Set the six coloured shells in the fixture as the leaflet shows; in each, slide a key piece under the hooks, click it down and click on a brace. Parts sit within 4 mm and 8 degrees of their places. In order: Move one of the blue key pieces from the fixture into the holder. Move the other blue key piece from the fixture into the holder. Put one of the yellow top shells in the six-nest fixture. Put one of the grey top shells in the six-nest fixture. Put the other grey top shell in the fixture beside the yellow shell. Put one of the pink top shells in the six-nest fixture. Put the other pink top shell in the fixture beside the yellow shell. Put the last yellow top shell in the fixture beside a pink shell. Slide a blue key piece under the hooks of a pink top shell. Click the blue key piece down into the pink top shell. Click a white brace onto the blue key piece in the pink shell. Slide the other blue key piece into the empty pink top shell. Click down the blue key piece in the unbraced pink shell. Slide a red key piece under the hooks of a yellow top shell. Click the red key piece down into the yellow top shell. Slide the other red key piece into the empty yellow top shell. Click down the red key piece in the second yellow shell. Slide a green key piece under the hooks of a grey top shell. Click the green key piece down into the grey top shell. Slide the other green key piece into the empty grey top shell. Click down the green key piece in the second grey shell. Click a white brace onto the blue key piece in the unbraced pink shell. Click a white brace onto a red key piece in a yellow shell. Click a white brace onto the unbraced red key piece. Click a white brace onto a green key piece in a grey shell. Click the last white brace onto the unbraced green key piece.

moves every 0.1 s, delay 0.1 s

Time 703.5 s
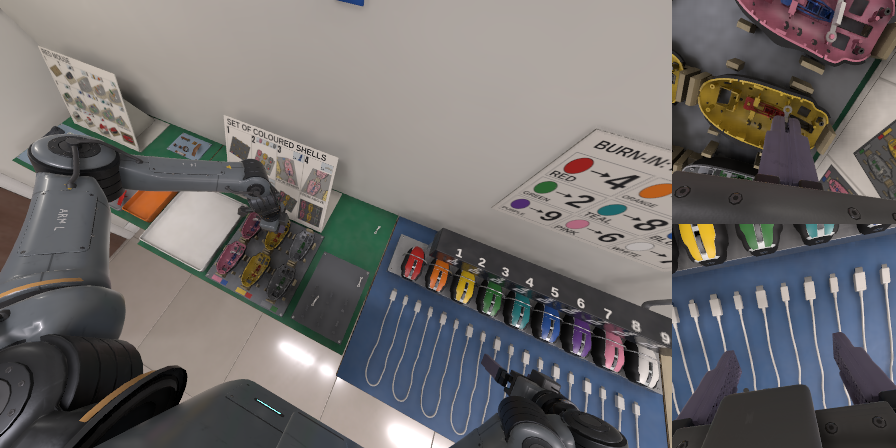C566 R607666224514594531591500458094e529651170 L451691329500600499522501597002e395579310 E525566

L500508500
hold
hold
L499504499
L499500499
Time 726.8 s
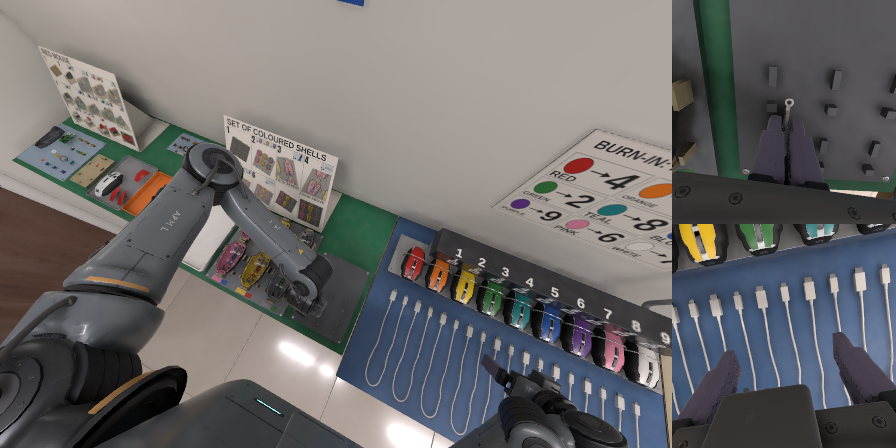C566 R607666224514594531591500458094e529651170 L482696266500600500584500446008e441590316 E525566

L499500500
hold
hold
L500500500500500500492
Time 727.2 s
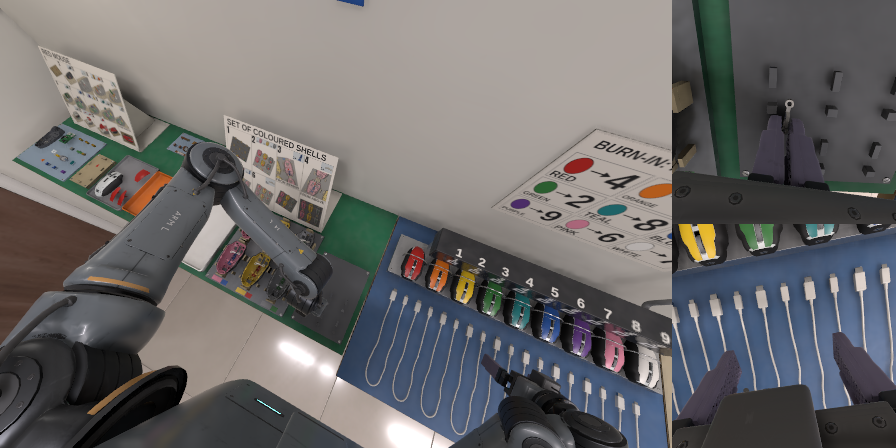C566 R607666224514594531591500458094e529651170 L482696266500600500584500446008e441590316 E525566

hold
hold
hold
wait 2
L500496499
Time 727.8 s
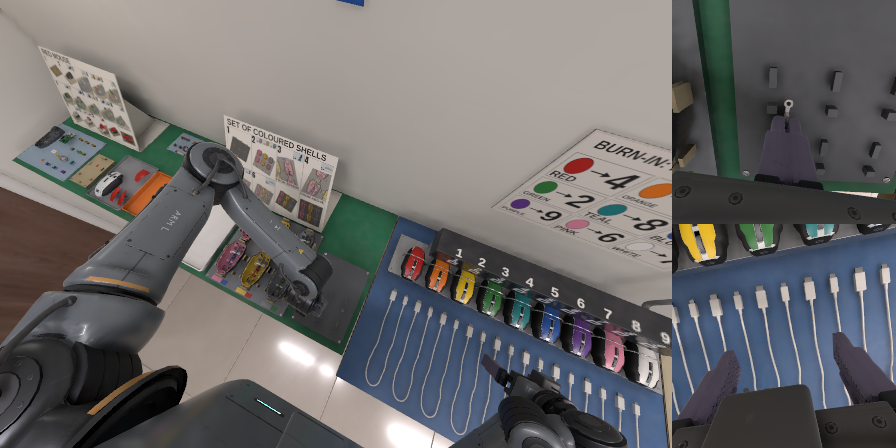C566 R607666224514594531591500458094e529651170 L482696266500600500584500446002e441590316 E525566

L500489499
L500483500
L500478501
L498480503500494500500
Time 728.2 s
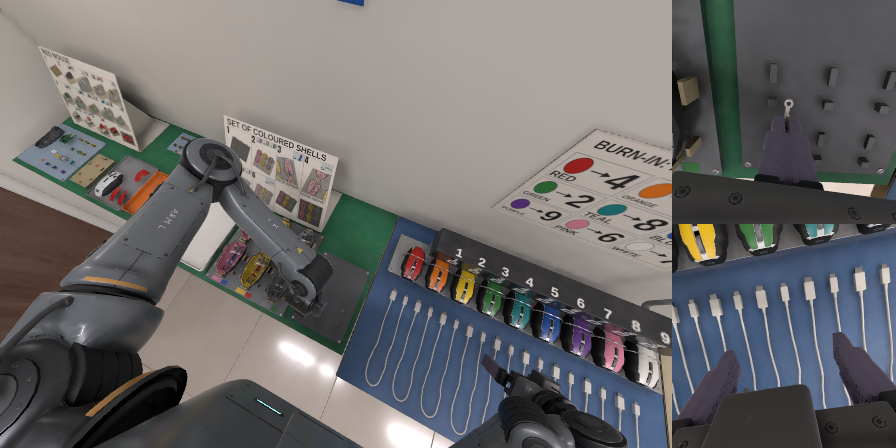C566 R607666224514594531591500458094e529651170 L482692265500600500584500446002e441587317 E525566

L493489507500482500500
L487495510500471500500
L484496513500463500500e471497501
L482497515500459500500e469495500
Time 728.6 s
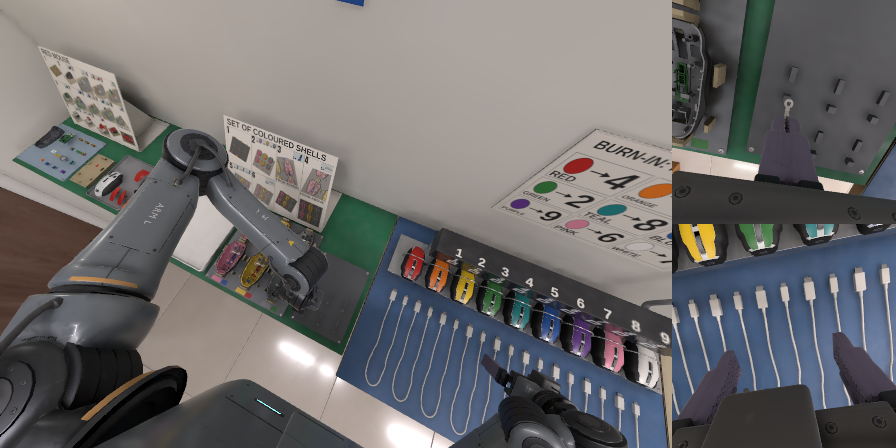C566 R607666224514594531591500458094e529651170 L479686268500600500595500469002e435584318 E525566

L482498516500458500500
L482498516500458500500
L482499516500458501500
L482501516500458501500
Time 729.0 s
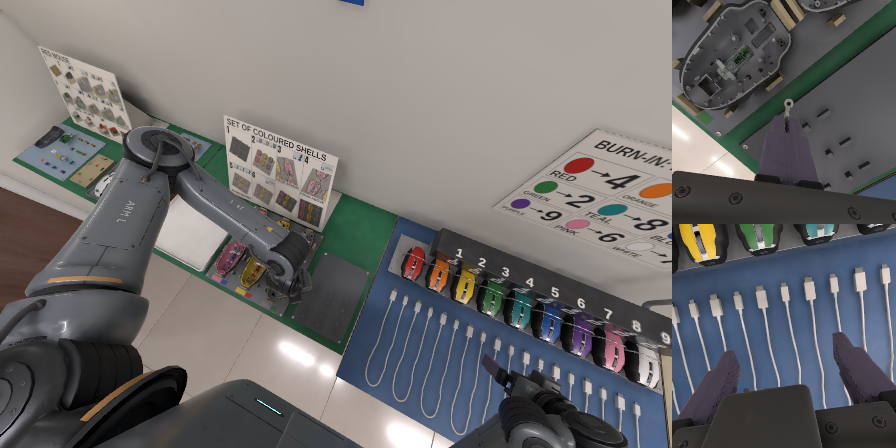C566 R607666224514594531591500458094e529651170 L471684275500600500595500532002e420582317 E525566

L482503516500458500500e467499492
L482504515500460500500e471497492
L484504514500463500500
L488503511501470500500
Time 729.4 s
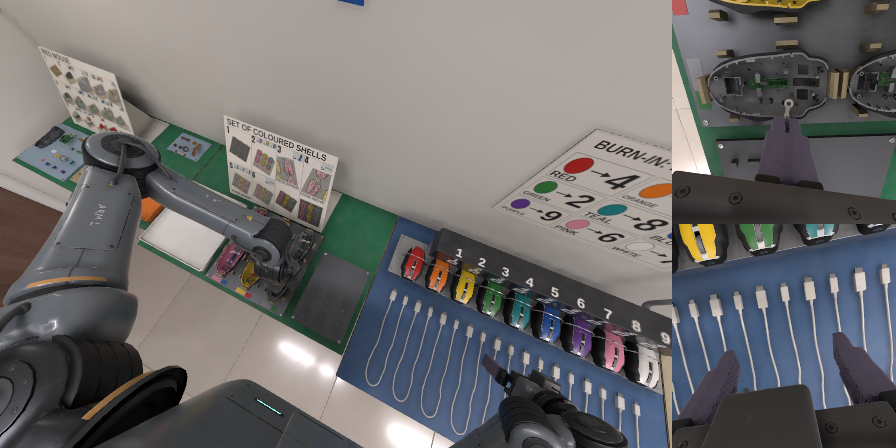C566 R607666224514594531591500458094e529651170 L463686282500600500557500582002e406582314 E525566

L492503507501479500500
L495504504500488500500
L498507502500495500500
L500507501
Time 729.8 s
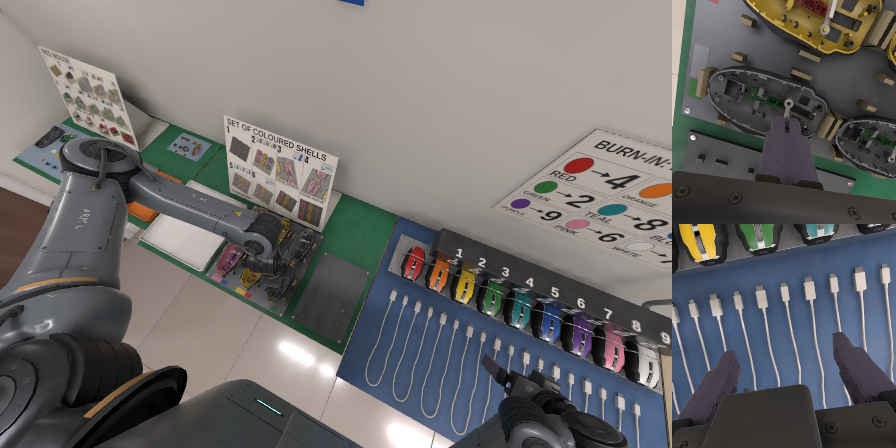C566 R607666224514594531591500458094e529651170 L459687286500600500525500597002e399582311 E525566

L500504500
hold
hold
hold
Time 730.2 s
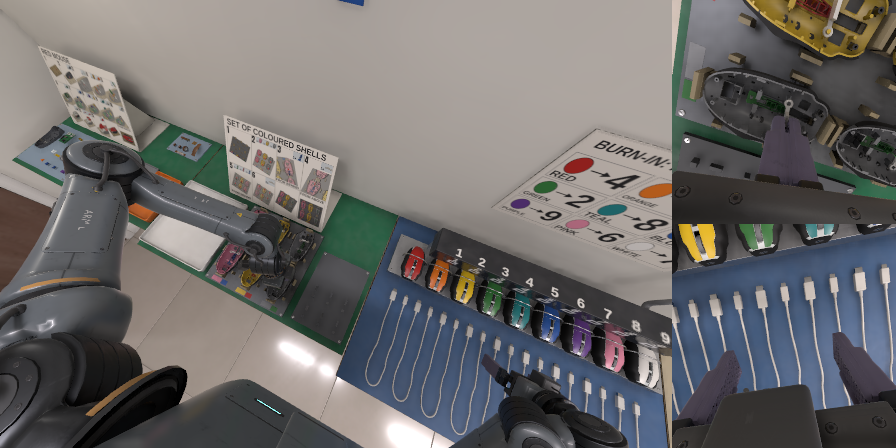C566 R607666224514594531591500458094e529651170 L459689286500600500525500597002e399583311 E525566

L501500500
L502501500
hold
L500502500
L500503500
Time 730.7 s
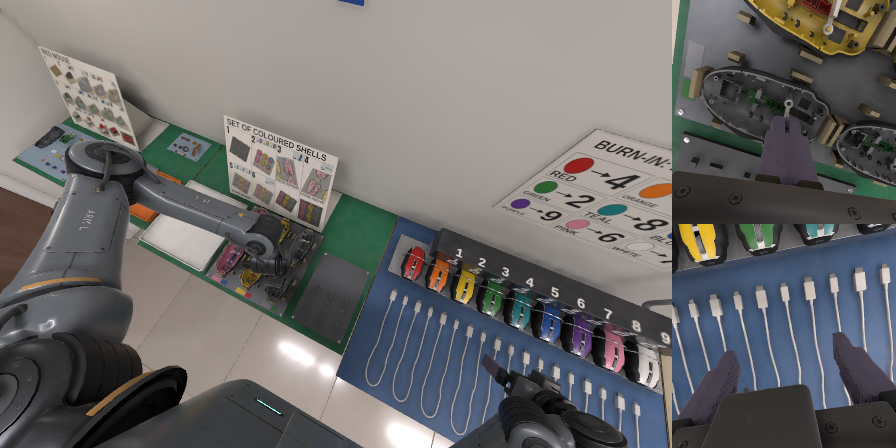C566 R607666224514594531591500458094e529651170 L459689286500600500525500597002e400584311 E525566

L500504500
L500503500
hold
hold
L500501500
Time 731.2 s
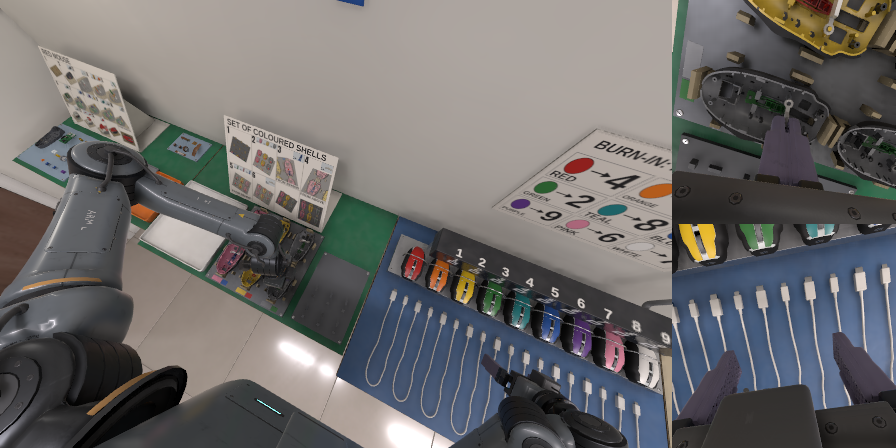C566 R607666224514594531591500458094e529651170 L459690286500600500525500597002e400584311 E525566

L500498500
L500497500
hold
L500500500
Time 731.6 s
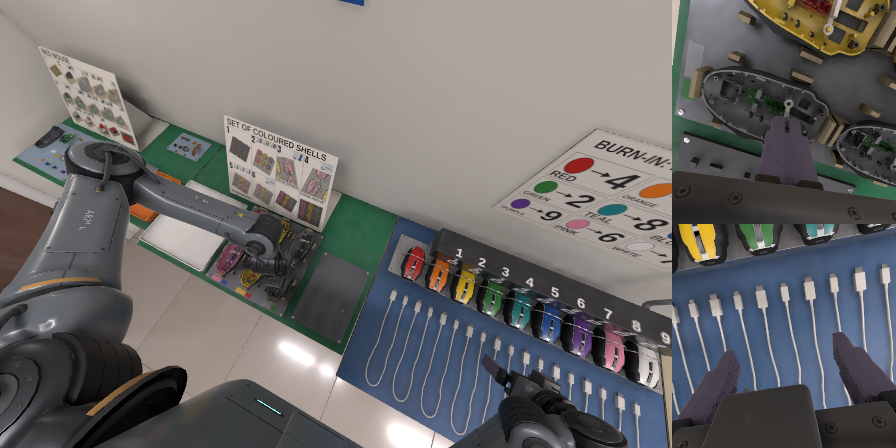C566 R607666224514594531591500458094e529651170 L459689286500600500525500597002e400584311 E525566

L500502500
L500503500
L500504500
L500503500
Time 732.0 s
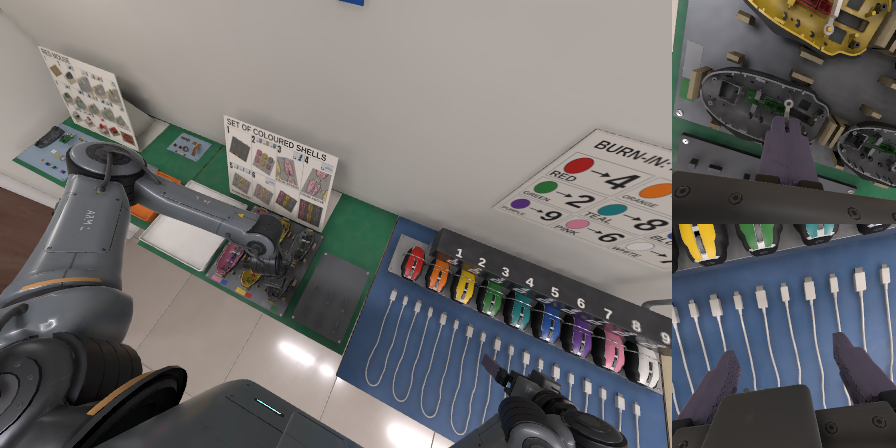C566 R607666224514594531591500458094e529651170 L459690286500600500525500597002e400584311 E525566

hold
hold
L500500500
L500498500
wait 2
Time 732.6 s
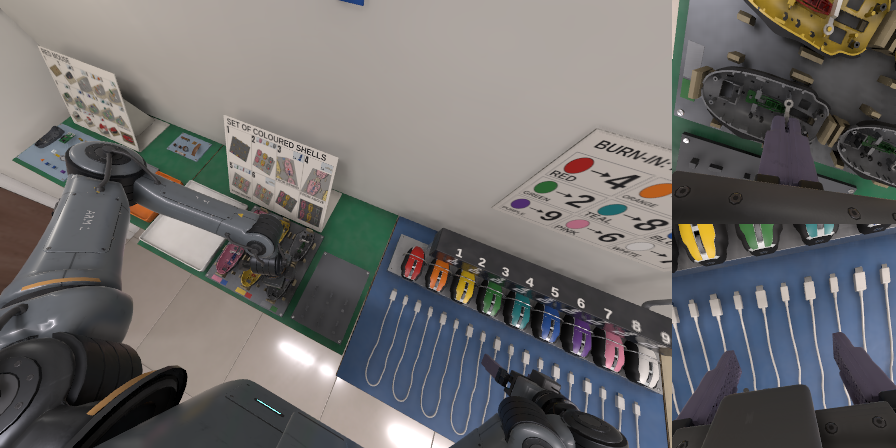C566 R607666224514594531591500458094e529651170 L459690286500600500525500597002e400584311 E525566

hold
L501501500
L500503500
L500504500
L500503500
hold
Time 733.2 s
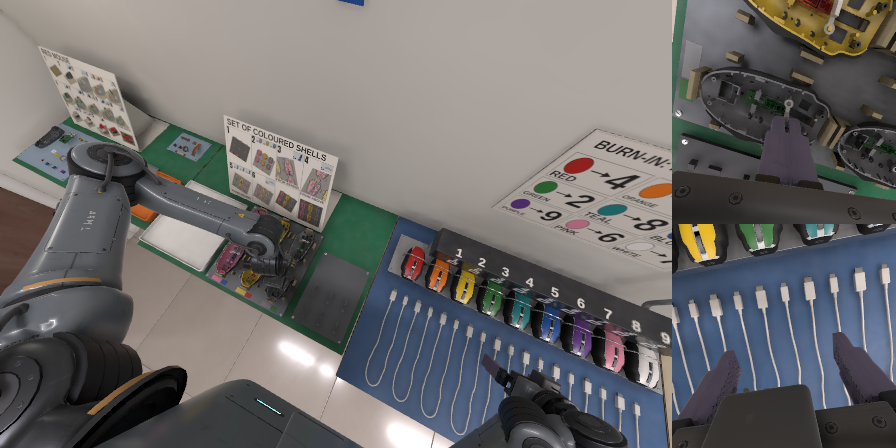C566 R607666224514594531591500458094e529651170 L459691286500600500525500597002e400585311 E525566

hold
L500503500
L500506500e501501501
L499506500e501500501
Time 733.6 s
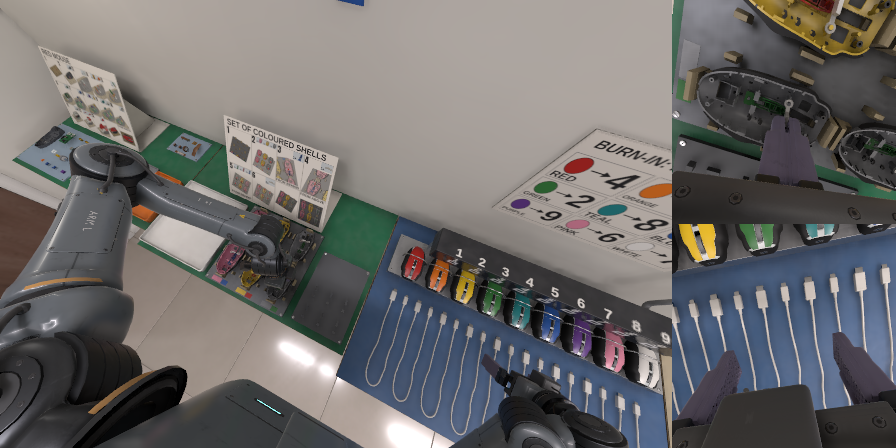C566 R607666224514594531591500458094e529651170 L460691286500600500525500597002e401585311 E525566

L499508500
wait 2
L500503500
L500500500
L500499500
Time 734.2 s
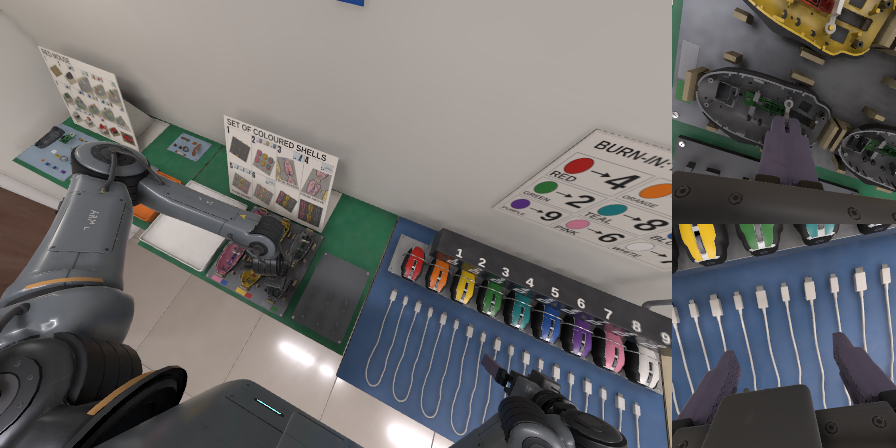C566 R607666224514594531591500458094e529651170 L460692286500600500525500597002e401584312 E525566

hold
hold
hold
L499500500499500500510
hold
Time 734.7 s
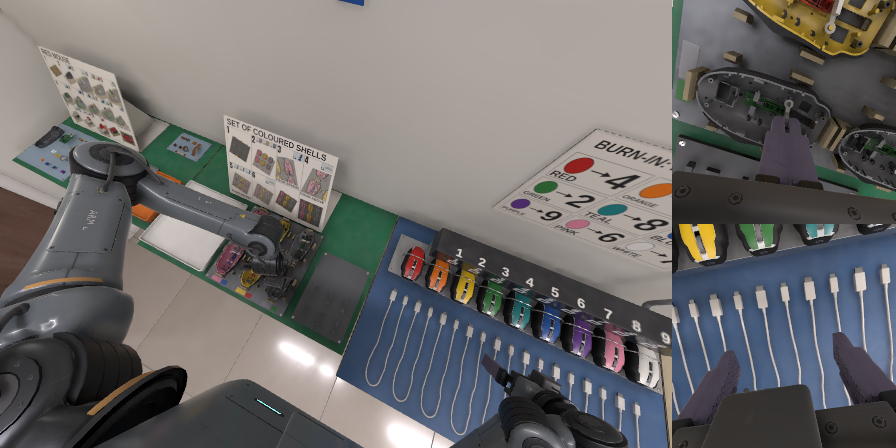C566 R607666224514594531591500458094e529651170 L459691286500600500525500597002e401584311 E525566

L500500500
hold
hold
hold
L500498500
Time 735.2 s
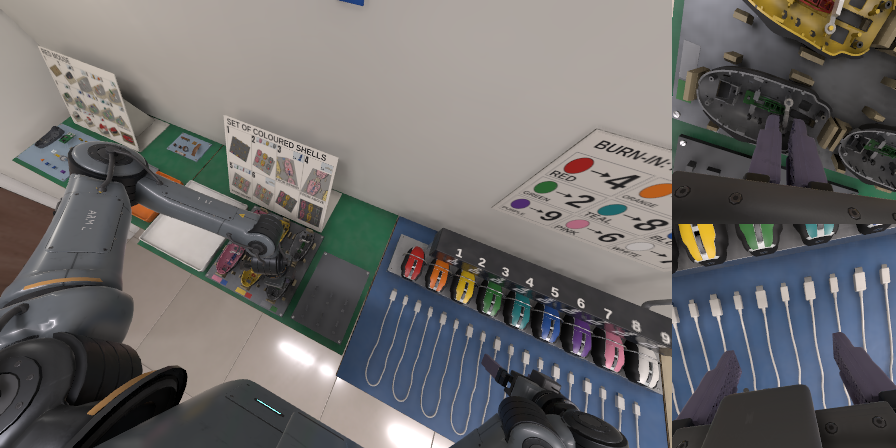C566 R607666224514594531591500458094e529651170 L459691286500600500525500597012e400584311 E525566

L500495500
L500492500
L500490500
L500492500
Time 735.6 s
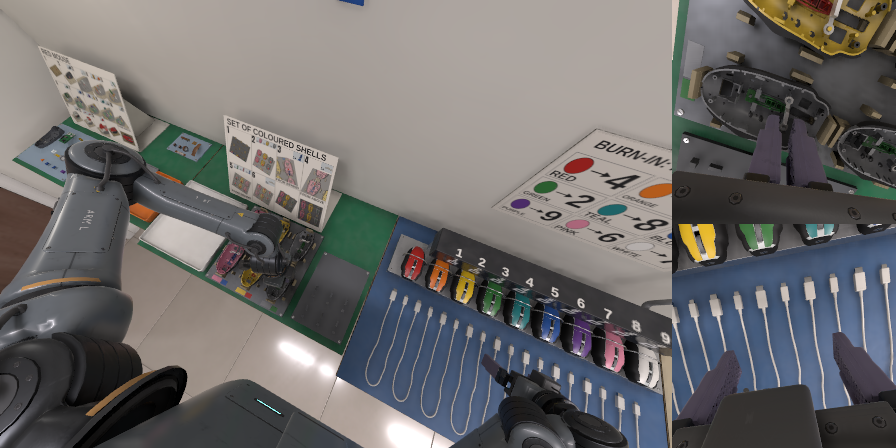C566 R607666224514594531591500458094e529651170 L459689286500600500525501597012e400583311 E525566

hold
hold
hold
L492486505500502500540
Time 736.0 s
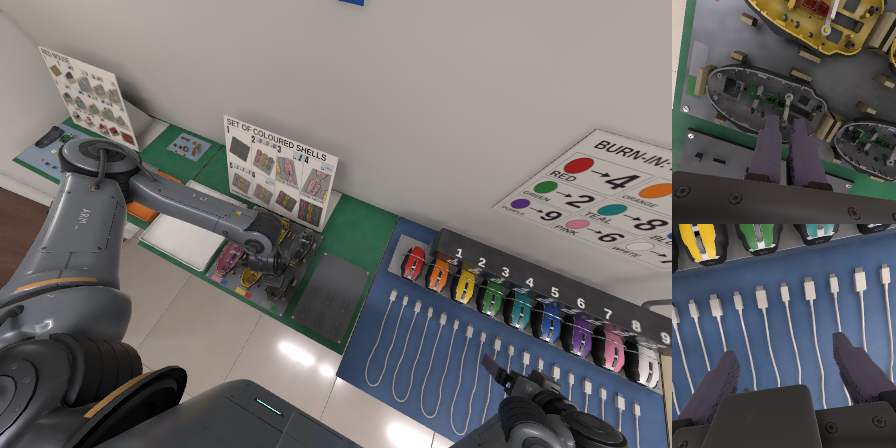C566 R607666224514594531591500458094e529651170 L459687286500600500525500597012e399582311 E525566

L484471510500504500540
L476462514500505500540
L473459516500506500540
L472460516500507500540
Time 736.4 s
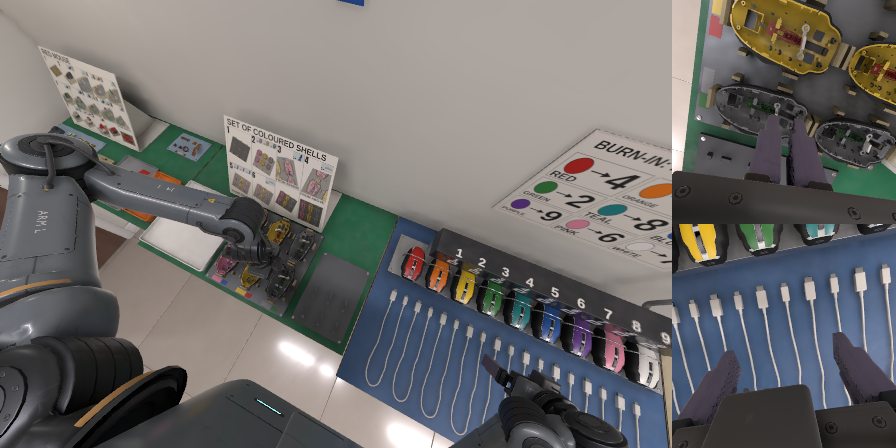C566 R607666224514594531591501458094e529651170 L452674291500600500531500595015e389575307 E525566

L472463516500507500540
L474469514500507500540
L477475513500506501540
L483483510500504501529
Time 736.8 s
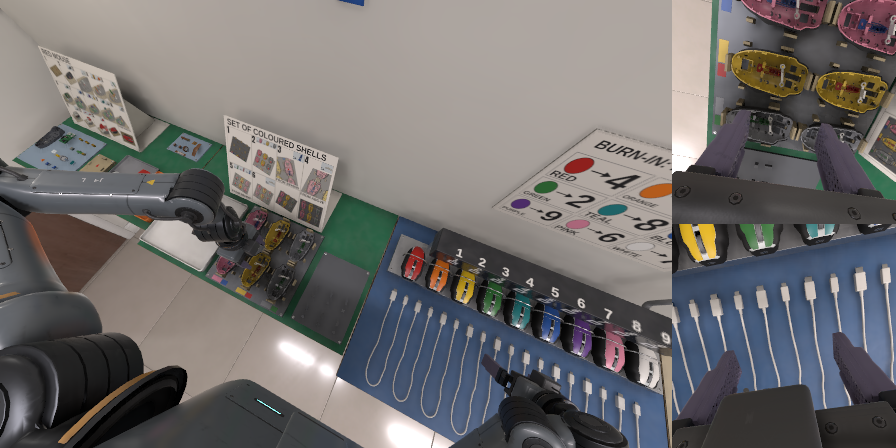C566 R607666224514594531591501458094e529651170 L440659298501600500540500591072e372568294 E525566

L489490507500503500500
L494495504
L498499501
hold
